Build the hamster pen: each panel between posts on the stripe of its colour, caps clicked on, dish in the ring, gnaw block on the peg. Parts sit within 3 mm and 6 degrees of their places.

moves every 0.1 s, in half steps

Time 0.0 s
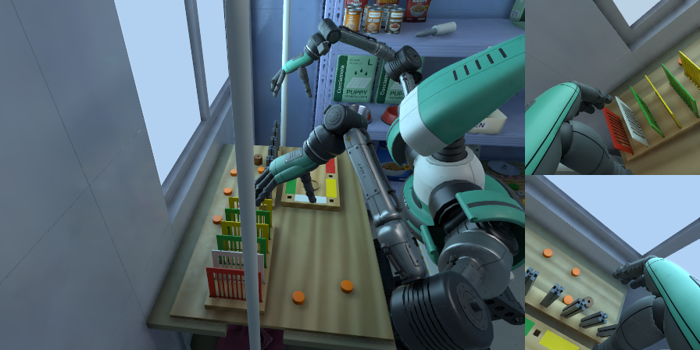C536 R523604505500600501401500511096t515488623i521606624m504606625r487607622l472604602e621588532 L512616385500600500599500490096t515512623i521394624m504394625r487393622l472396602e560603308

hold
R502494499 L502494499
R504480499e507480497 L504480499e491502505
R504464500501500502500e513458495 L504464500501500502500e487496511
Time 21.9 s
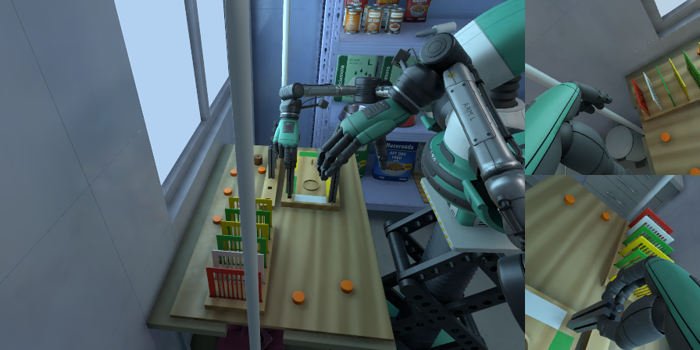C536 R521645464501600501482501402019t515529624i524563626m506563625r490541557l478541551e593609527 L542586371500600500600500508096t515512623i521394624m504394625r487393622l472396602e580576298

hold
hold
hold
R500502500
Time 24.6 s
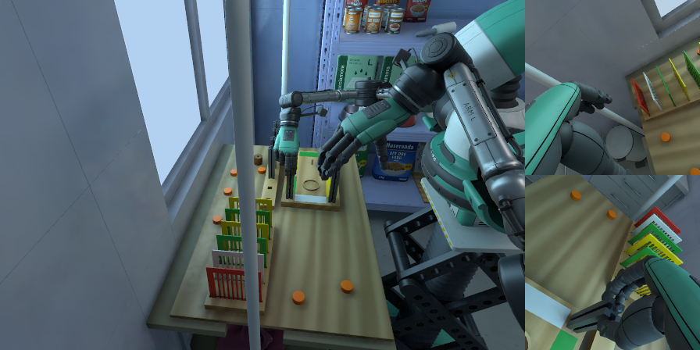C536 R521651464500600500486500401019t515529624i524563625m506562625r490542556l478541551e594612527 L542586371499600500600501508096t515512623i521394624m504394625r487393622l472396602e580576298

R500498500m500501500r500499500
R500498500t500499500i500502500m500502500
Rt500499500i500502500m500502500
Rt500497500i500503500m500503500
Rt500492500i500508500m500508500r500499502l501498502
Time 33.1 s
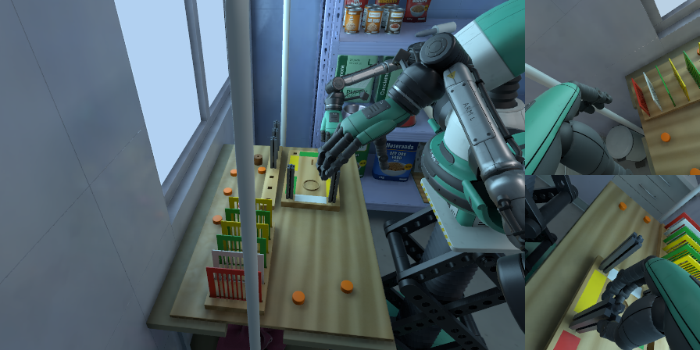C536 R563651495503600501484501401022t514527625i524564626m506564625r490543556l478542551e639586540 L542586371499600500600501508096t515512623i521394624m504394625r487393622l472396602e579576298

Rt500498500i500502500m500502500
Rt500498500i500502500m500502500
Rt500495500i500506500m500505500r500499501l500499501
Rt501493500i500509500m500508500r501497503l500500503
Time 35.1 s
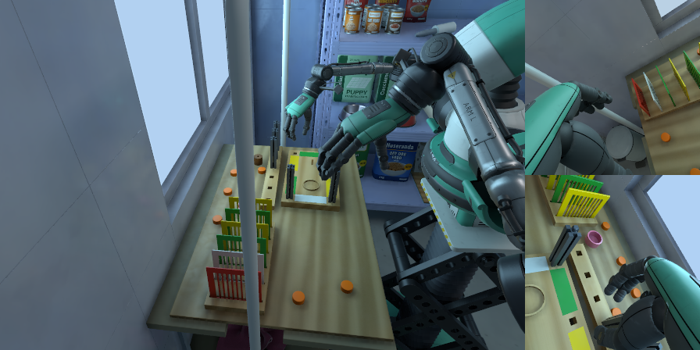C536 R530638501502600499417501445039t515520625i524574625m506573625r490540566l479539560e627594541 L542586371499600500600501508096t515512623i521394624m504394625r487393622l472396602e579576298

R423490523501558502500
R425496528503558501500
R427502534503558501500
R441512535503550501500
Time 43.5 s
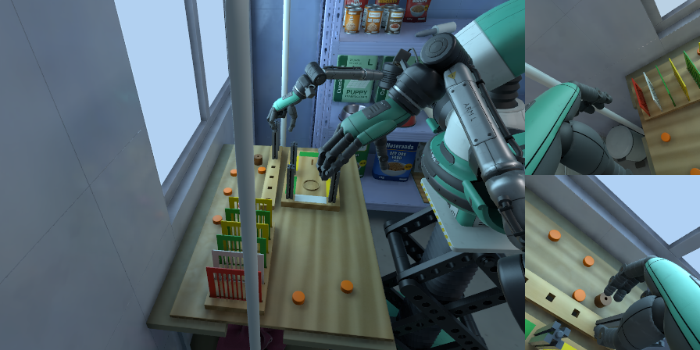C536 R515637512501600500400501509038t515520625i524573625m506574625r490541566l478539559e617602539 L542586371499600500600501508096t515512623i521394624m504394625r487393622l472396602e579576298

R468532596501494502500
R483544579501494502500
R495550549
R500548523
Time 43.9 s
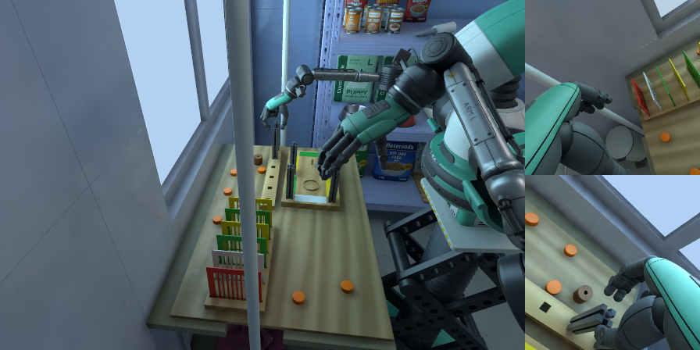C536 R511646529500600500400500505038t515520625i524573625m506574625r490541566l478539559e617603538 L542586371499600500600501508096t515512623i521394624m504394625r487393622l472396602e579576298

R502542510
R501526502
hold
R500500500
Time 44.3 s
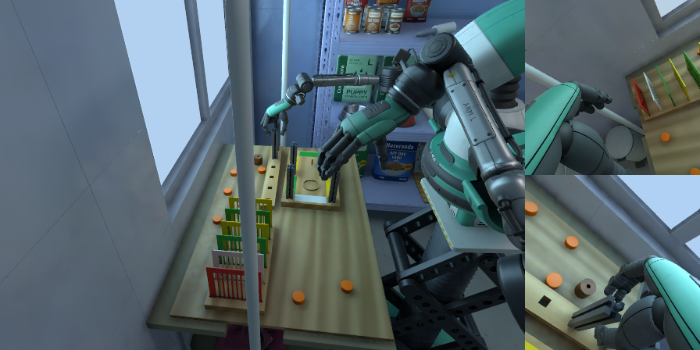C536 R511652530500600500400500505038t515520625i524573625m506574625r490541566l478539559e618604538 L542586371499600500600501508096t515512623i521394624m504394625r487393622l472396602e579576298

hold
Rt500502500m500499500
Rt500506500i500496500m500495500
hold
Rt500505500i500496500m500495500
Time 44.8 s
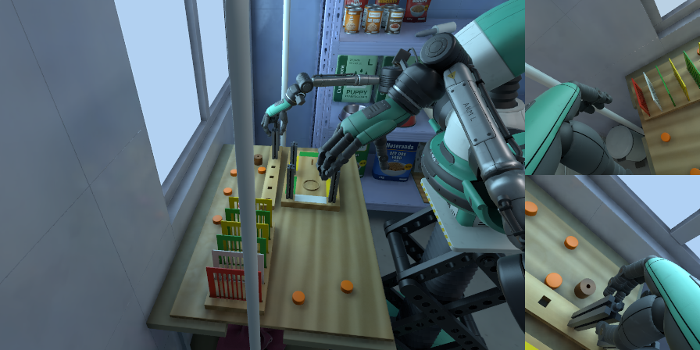C536 R511652530500600500400500505029t515525625i524569625m506569625r490541566l478539559e618604538 L542586371499600500600501508096t515512623i521394624m504394625r487393622l472396602e579576298

Rt500505500i500496500m500495500
Rt500505500i500496500m500495500
Rt500505500i500496500m500495500
Rt500500499i500496500m500499499
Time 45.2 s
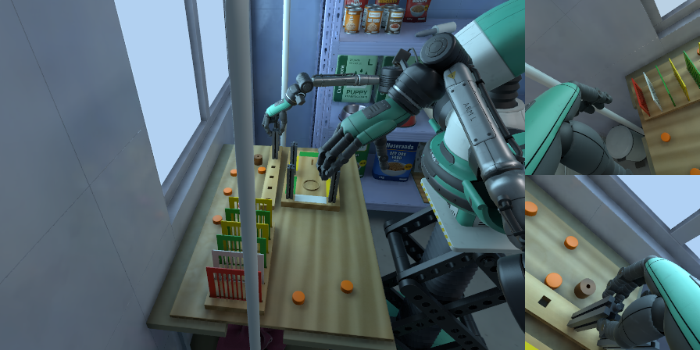C536 R511651530500600500400500505021t515529625i524565625m506565626r490541566l478539559e618604538 L542586371499600500600501508096t515512623i521394624m504394625r487393622l472396602e579576298

Rt500503499i500499500m500498499
Rt501510497i499498499m500496498r500500498l501500499
Rt501517495i499495498m500493497r500500497l501500497
Rt501519495i499493498m500491497r500500497
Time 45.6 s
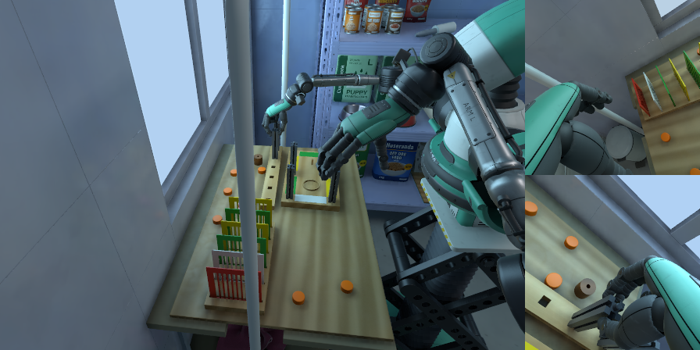C536 R511652530500600500400500505019t515531624i523565625m506565625r490541564l479540557e618604538 L542586371499600500600501508096t515512623i521394624m504394625r487393622l472396602e579576298

Rt501517495i499492498r500500497l501500497
R500488500r500500497
R500476500r500500497l500500498
R506466500r500500497l500500498
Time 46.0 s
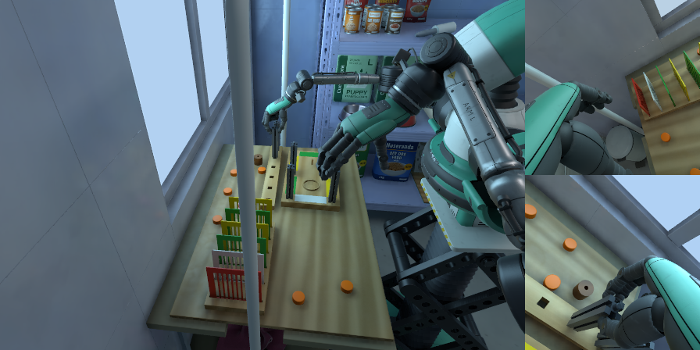C536 R511649530500600500400500505019t515531624i524565625m507565625r490540561l479540555e618604538 L542586371499600500600501508096t515512623i521394624m504394625r487393622l472396602e579576298

R519464499
R550466502500502500500r500501497l500501498
R585472504500506500500
R609478506499506498500
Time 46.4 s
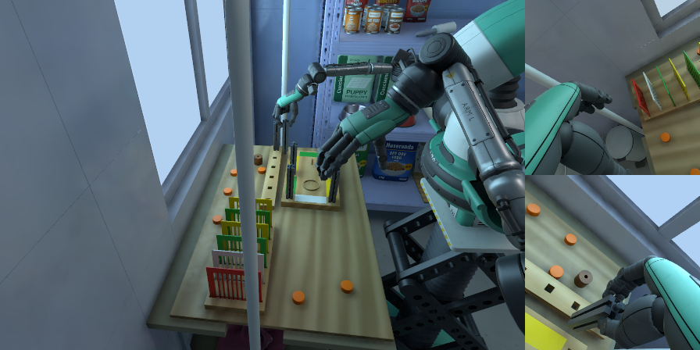C536 R524642530500600501400500507019t515531624i524565625m507565625r490541558l479541552e629595541 L542586371500600500600500508096t515512623i521394624m504394625r487393622l472396602e579576298

R621486503497506499500r500501498l500501499e612392490
R624490505497506499500e613394472
R624492505497506499500e610404456
R619498504499506498500r499501499l500501499e602420447
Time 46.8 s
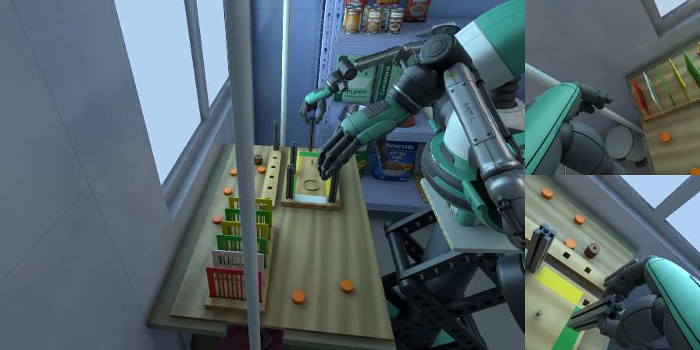C536 R550640531500600500401500512019t515531624i524565625m507565625r490542556l478542551e652572535 L542586371500600500600500508096t515512623i521394624m504394625r487393622l472396602e579576298

R617506505499506498500
R591514504497506499500
R556520502
R526518501
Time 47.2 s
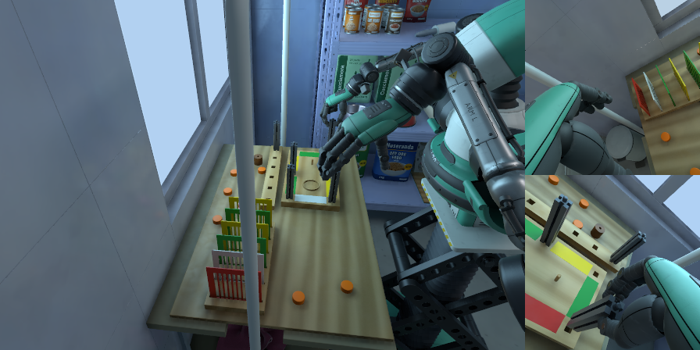C536 R567643531500600499401500516019t515531624i524565625m507565625r490543556l478542551e667562524 L542586371499600500600501508096t515512623i521394624m504394625r487393622l472396602e579576298

hold
hold
hold
R502500499
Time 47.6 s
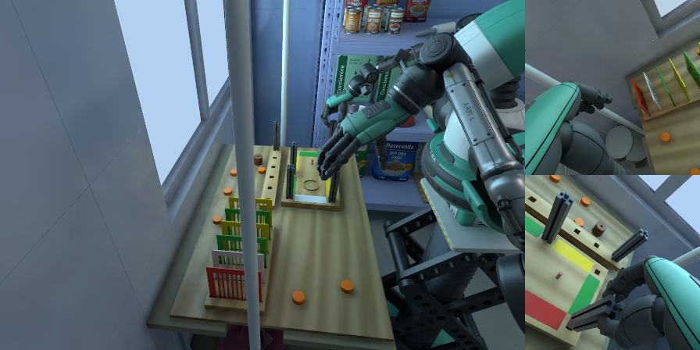C536 R567644531500600499401500516019t515531624i524565625m507565625r490543556l478542551e668562524 L542586371499600500600501508096t515512623i521394624m504394625r487393622l472396602e579576298

R503502501
R504506500503498501500
R504510500
R504510499503498501500
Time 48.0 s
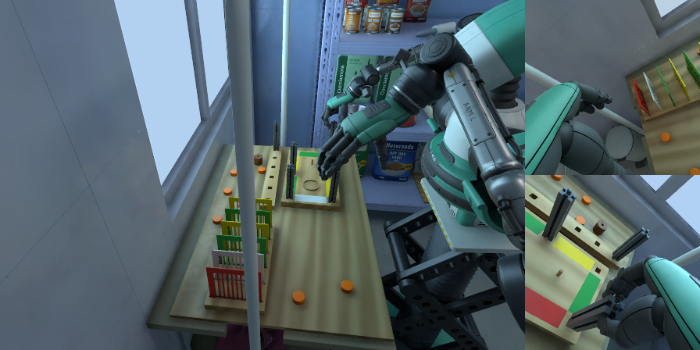C536 R568645531500600500401500515019t515531624i524565625m507565625r490543556l478542551e668562524 L542586371499600500600501508096t515512623i521394624m504394625r487393622l472396602e579576298

R502510499
R500510500
R500512500
R500512500
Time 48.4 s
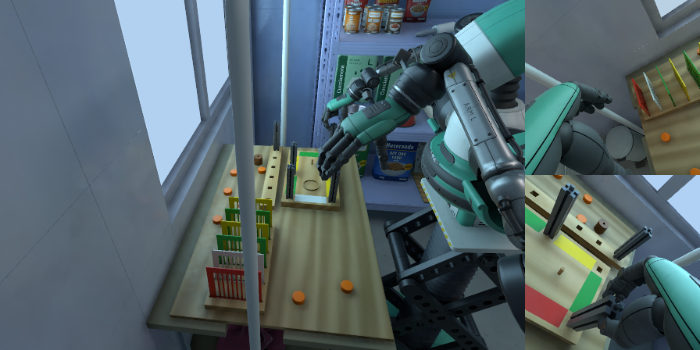C536 R568647531499600501401499514019t515531624i524565625m507565625r490543556l478542551e667562524 L542586371499600500600501508096t515512623i521394624m504394625r487393622l472396602e579576298

R500512500
R500514500
R502516499
R503518501
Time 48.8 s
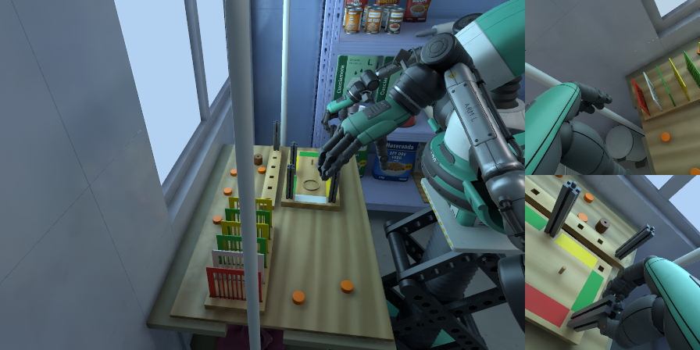C536 R568649531499600501401499514019t515531624i524565625m507565625r490543556l478542551e666562525 L542586371499600500600501508096t515512623i521394624m504394625r487393622l472396602e579576298

R503518501
R501516502
R500516500
R500500500500500500500
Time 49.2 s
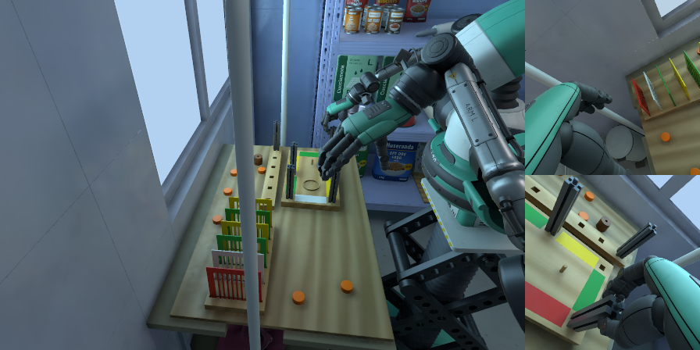C536 R568651531499600501401498514018t515531624i523565625m507564625r490543556l478542551e666563526 L542586371499600500600501508096t515512623i521394624m504394625r487393622l472396602e579576298

R501498502
hold
hold
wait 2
R500498500499500498500t501514496i499493498
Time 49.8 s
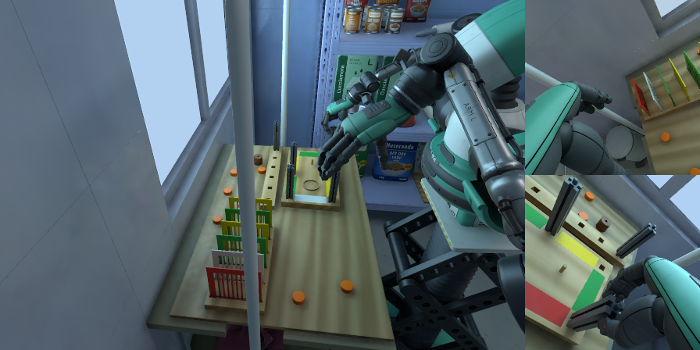C536 R568651531499600501401498514019t515531624i523565625m507564625r490543556l478542551e666562526 L542586371499600500600501508096t515512623i521394624m504394625r487393622l472396602e579576298

Rt500506498i500497499m499496498
R500498500t500499500i500501500m500501500
hold
Rt500499500i500502500m500502500
Rt500499500i500502500m500502500
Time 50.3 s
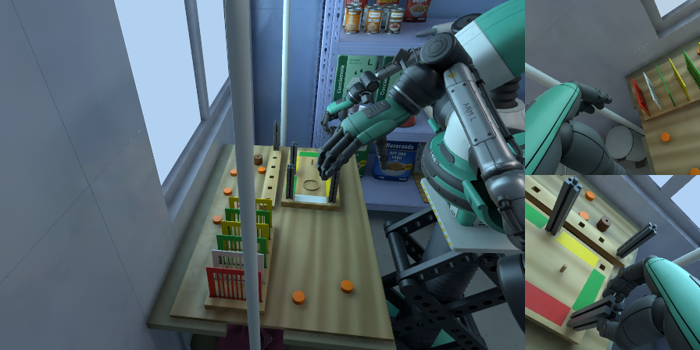C536 R568650531499600501401499514023t515529624i524567625m507566625r490543556l478542551e666562526 L542586371499600500600501508096t515512623i521394624m504394625r487393622l472396602e579576298

Rt500497500i500504500m500504500
Rt500492500i500507500m500507500r500500503l501498503
Ri500505500r500499504l501497504
Rm500503500r500498507l500499504
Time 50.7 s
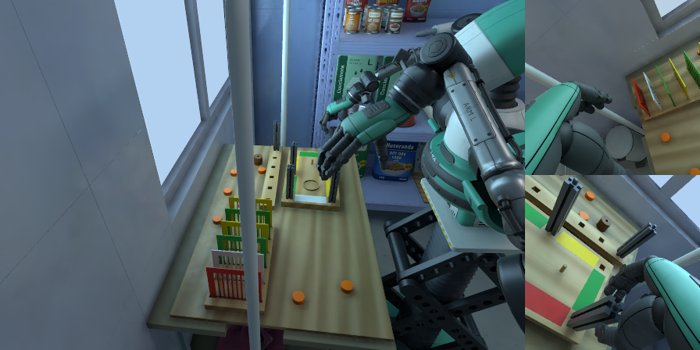C536 R568650531499600501401499514037t515522624i524573625m507573625r490542559l478540554e666562526 L542586371499600500600501508096t515512623i521394624m504394625r487393622l472396602e579576298

Rr500500504l500499502
Rr500500504l501498503e511520502
R501498502l501498503e523540504
Rr500500502e524548506
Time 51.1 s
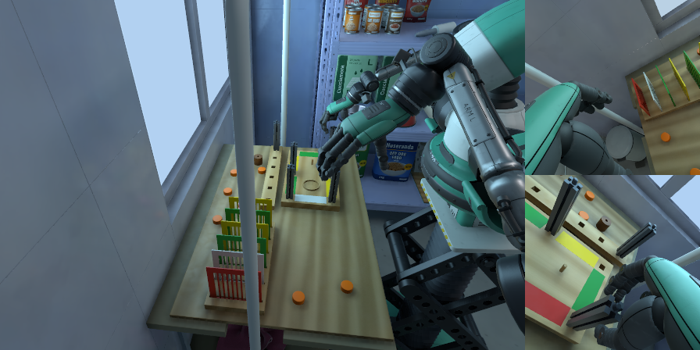C536 R568650531499600501401499514038t515521624i524573625m507573625r490541564l479538558e668567526 L542586371500600500600500508096t515512623i521394624m504394625r487393622l472396602e579576298

Rr500500502e521548505
R500498500l500501501e519548504
Rr500499501e518550502
R498498501502500499500l500501501e518548502
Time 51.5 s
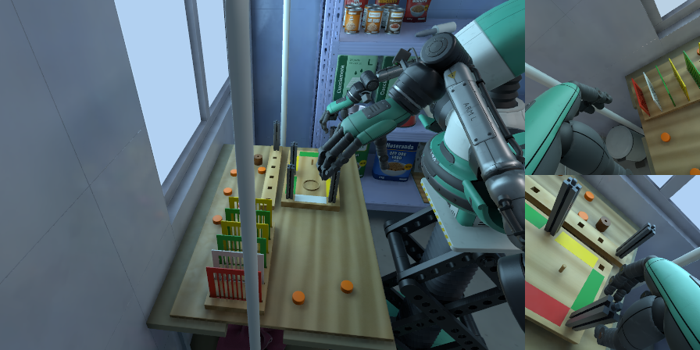C536 R568650531499600500401499514038t515521624i524573625m507573625r490541566l478539559e672577527 L542586371499600500600501508096t515512623i521394624m504394625r487393622l472396602e579576298

Re513548501
R500498500e510548498
R500498500e510534498
hold
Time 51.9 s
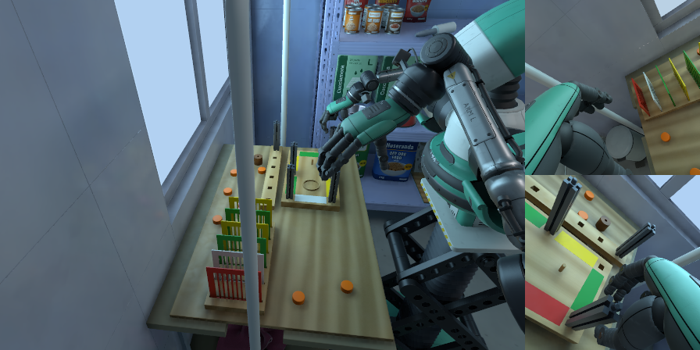C536 R568651531499600500401499514038t515521624i524573625m507573625r490540566l478539559e675587526 L542586371500600500600500508096t515512623i521394624m504394625r487393622l472396602e579576298

hold
hold
hold
R500484500
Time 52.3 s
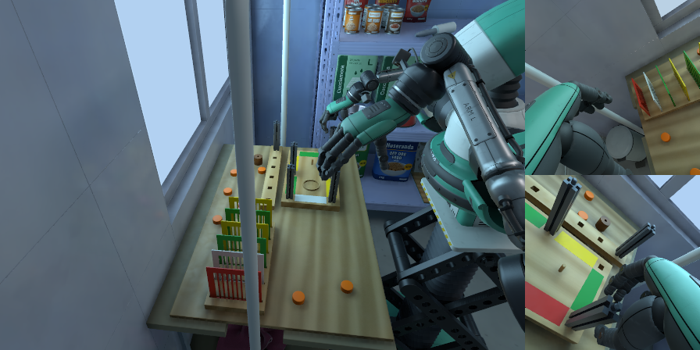C536 R568650531500600500401500514038t515521624i524573625m507573625r490540566l478539559e675587527 L542586371499600500600501508096t515512623i521394624m504394625r487393622l472396602e580576298

R499468503
R497454503500502500500
R490444508500508500500
R470438518500524500500
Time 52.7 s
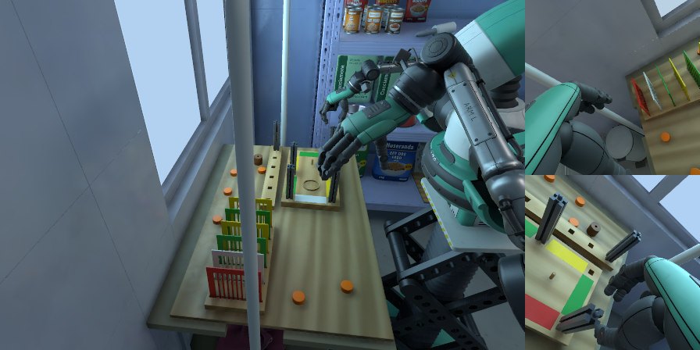C536 R567641532499600501401499517038t515521624i524573625m507573625r490540566l478539559e675586526 L542586371499600500600501508096t515512623i521394624m504394625r487393622l472396602e580576298

R447440531500542500500
R432456536500552500500
R425476535500556500500
R424490531500556500500
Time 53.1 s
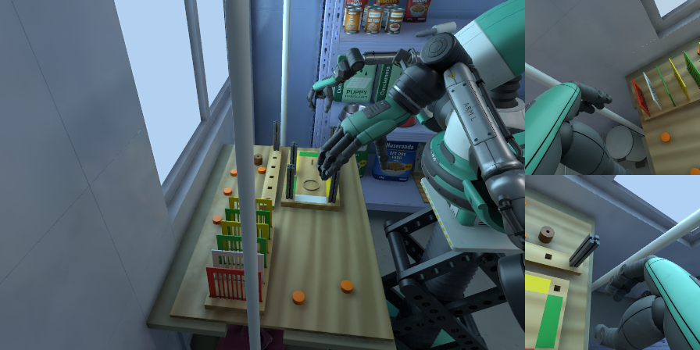C536 R554632539500600500413500550038t515521624i524573625m507573625r490540566l478539559e660586535 L542586371499600500600501508096t515512623i521394624m504394625r487393622l472396602e580576298

R423496527500558500500
R421502523500558500500
R420510520500556500500
R420518513502556499500
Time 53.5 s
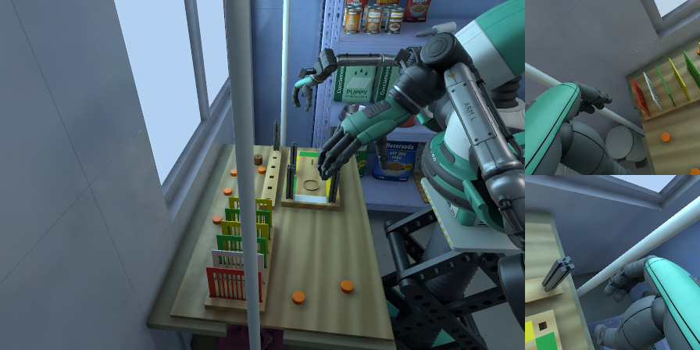C536 R538632545500600498442502581038t515521624i524573625m507573625r490540566l478539559e635590541 L542586371499600500600501508096t515512623i521394624m504394625r487393622l472396602e580576298

R420526509502558499500
R419544505503558501500
R422558502502554499500e384524469
R435564499502544499500e404522466
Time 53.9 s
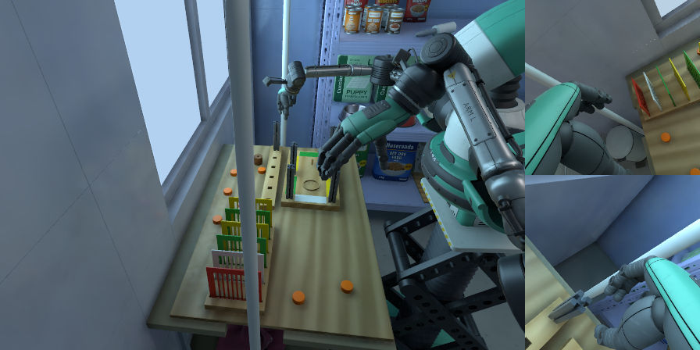C536 R520641547500600498481502598038t515521624i524573625m507573625r490540566l478539559e609595537 L542586371499600500600501508096t515512623i521394624m504394625r487393622l472396602e579576298

R452560497503534501500e430522469
R473552497501520502500e455516478
R489538500500508500500
R498520501
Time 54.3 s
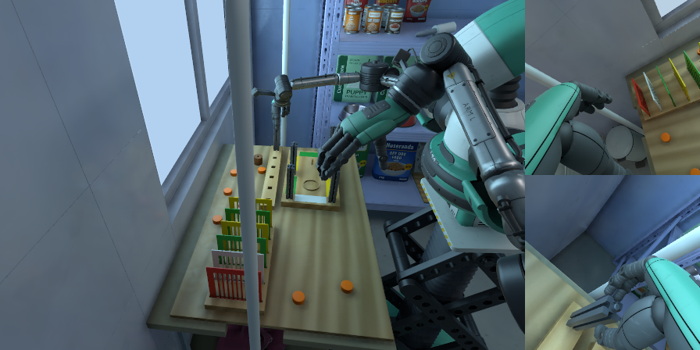C536 R513652547500600499498501600038t515521624i524573625m507573625r490540566l478539559e598599532 L542586371499600500600501508096t515512623i521394624m504394625r487393622l472396602e579576298

hold
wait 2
R500500500t500505500i500496500m500495500
hold
Rt500505500i500496500m500495500
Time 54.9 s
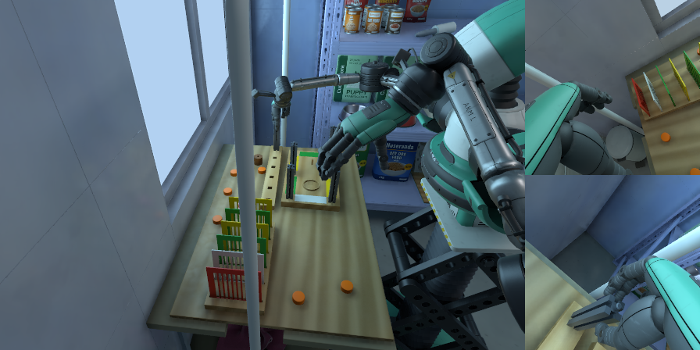C536 R513653547500600499498501600033t515523624i524571625m507571625r490540566l478539559e598599532 L542586371499600500600501508096t515512623i521394624m504394625r487393622l472396602e579576298

Rt500504500i500496500m500495500
Rt500504500i500496500m500495500
Rt500504500i500496500m500494500
R500498500500502500500t500504500i500495500m500494500
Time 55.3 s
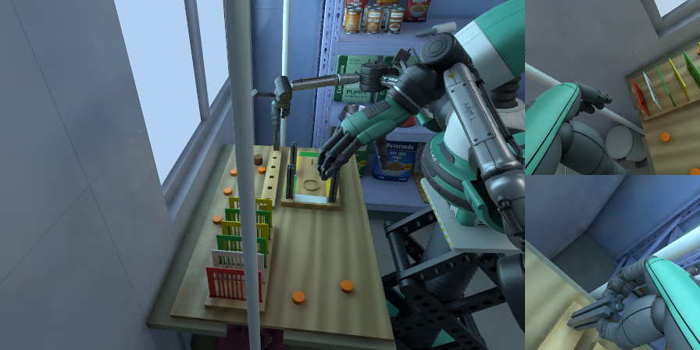C536 R513653547500600499498501600022t515528625i524566625m507564626r490540566l478539559e598599532 L542586371499600500600501508096t515512623i521394624m504394625r487393622l472396602e579576298

Rt500499500i500495500m500500499
Rt500502499i500499500m500498499
Rt500509498i500499499m499495498r500500499
Rt501516496i499496499m499492498r500500497l501500497
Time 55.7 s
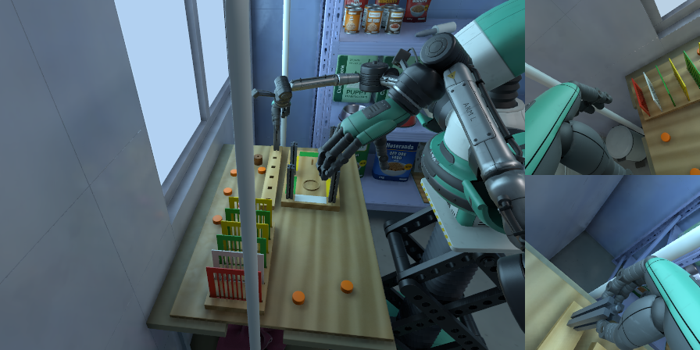C536 R513652547500600499499501600021t515528625i524564625m507563626r490540566l478539559e597599532 L542586371499600500600501508096t515512623i521394624m504394625r487393622l472396602e579576298

Rt501520494i499492497m499490496
R502494499r500500497
R502482499r500500497l501501498
R502472499m500490496l501501498
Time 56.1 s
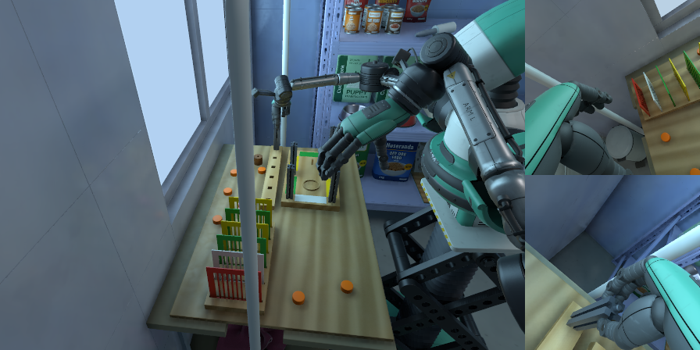C536 R513651547500600499498501600019t515529624i524563625m506563626r490540562l479540556e598599532 L542586371499600500600501508096t515512623i521394624m504394625r487393622l472396602e579576298

R505470496r500500497l500500498
R522472490500504500500l500500498
R547474478500512500500r500501497l500500498
R567478468500518500500
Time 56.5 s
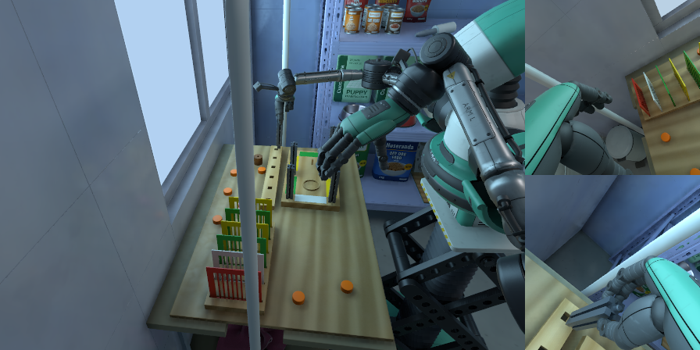C536 R516646545500600499501501600019t515529624i524563625m507563626r490540559l479540554e601597534 L542586371500600500600500508096t515512623i521394624m504394625r487393622l472396602e579576298

R580486461501520502500r500501498l500501498
R571496467500516500500
R543506479499510498500
R519510488499506498500r500501499l500501499
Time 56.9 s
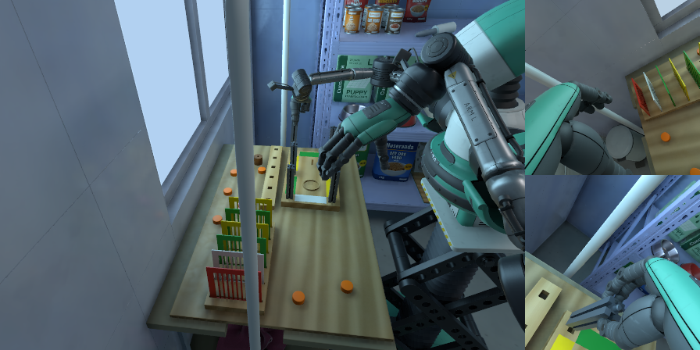C536 R531643538499600500513500599019t515529624i524563625m507563626r490541557l478541552e609597537 L542586371499600500600501508096t515512623i521394624m504394625r487393622l472396602e579576298

R507506495
R502502499
Rm499489496r499502499
hold
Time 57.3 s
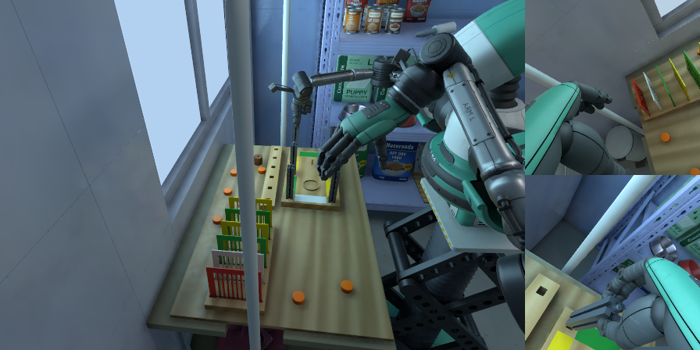C536 R532645537499600500515501599019t515529624i524563625m507563626r490542556l478542551e609597537 L542586371500600500600500508096t515512623i521394624m504394625r487393622l472396602e579576298

R500500500499500498500
R500506500497500497500
R500510500497498497500
R502510499499498496500
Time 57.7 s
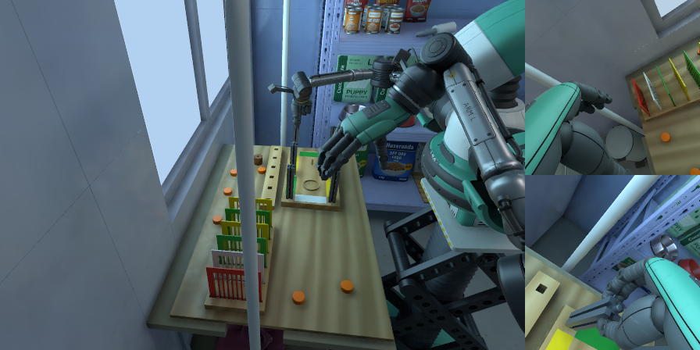C536 R532646537501600498515502599018t515529624i524563625m506563626r490543556l478542551e609597537 L542586371499600500600501508096t515512623i521394624m504394625r487393622l472396602e579576298

R503510501
R503510501
R500512500
R500512500
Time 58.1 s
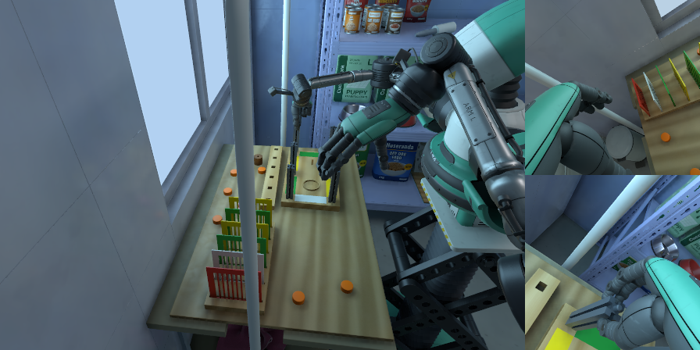C536 R533648537502600498514502599018t515529624i524563625m506563626r490543556l478542551e609598537 L542586371499600500600501508096t515512623i521394624m504394625r487393622l472396602e579576298

R500514500
R500516500
R500518500
R500518500
